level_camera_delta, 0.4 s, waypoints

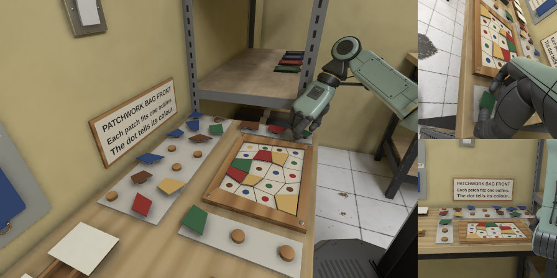R 295 382 624, -2 98 18, -81 9 -58, 24, tips 22 27 129, 22 86 130, 8 53 90, -13 49 80. Base. Camera 384, -2 53 85, 100 4 0

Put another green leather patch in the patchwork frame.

R500501500500500500492t500505500i500493500m500500500r500499500 B500500500
